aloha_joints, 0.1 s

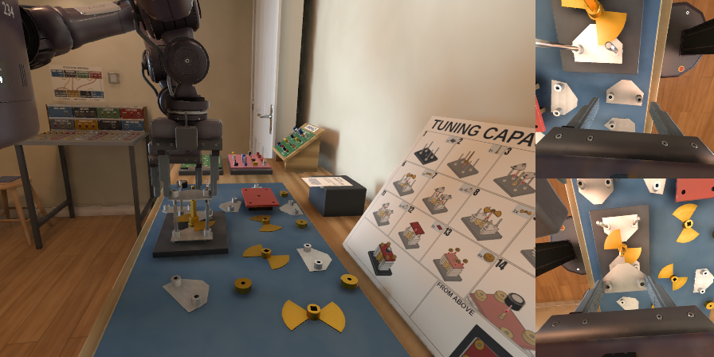R joints 116 22 -112 115 -70 17 98, 397 -52 977, 0 0 -100, 99 -12 0, 69. L joints 117 32 -128 124 -59 6 77, 374 132 909, 0 0 -100, -99 16 0, 84. Torso joints 730. Base. Camera 380 -562 1148, 29 91 -29, 96 -29 4
[2.038, 0.565, -2.233, 2.170, -1.034, 0.110, 1.341, 0.76, 2.021, 0.389, -1.947, 2.010, -1.215, 0.289, 1.716, 0.63, 0.730, 0.000, 0.000, 0.000]

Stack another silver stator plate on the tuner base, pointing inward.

[2.038, 0.565, -2.233, 2.170, -1.034, 0.110, 1.341, 0.76, 2.010, 0.389, -1.955, 2.009, -1.209, 0.274, 1.715, 0.59, 0.730, 0.000, 0.000, 0.000]
